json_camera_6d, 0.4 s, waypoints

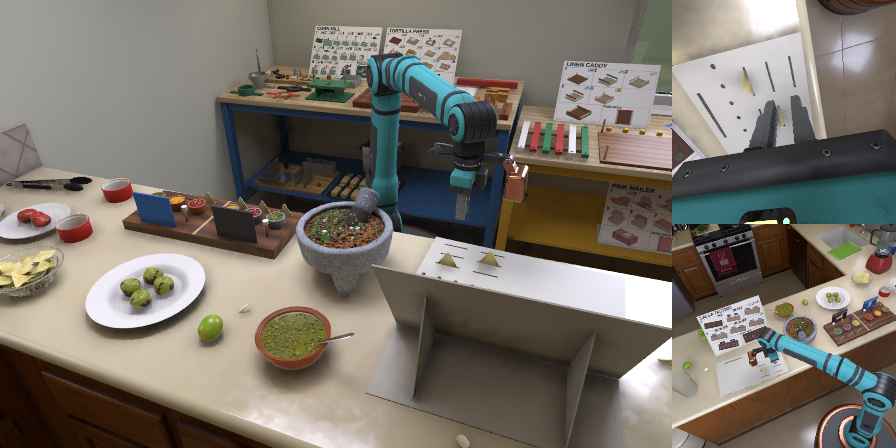R 300 -30 1156, 4 84 54, 44 -50 75, 18. Base. Camera 738, -5 -84 -54
{"arm": {"position": [0.300, -0.030, 1.156], "rotation": [-0.898, -0.205, 0.389, 0.438, -0.501, 0.747], "gripper": 0.018}, "base": [0.000, 0.000, 0.000]}

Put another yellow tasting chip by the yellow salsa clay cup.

{"arm": {"position": [0.365, 0.047, 1.135], "rotation": [-0.897, -0.201, 0.394, 0.440, -0.499, 0.747], "gripper": 0.018}, "base": [0.000, 0.000, 0.000]}
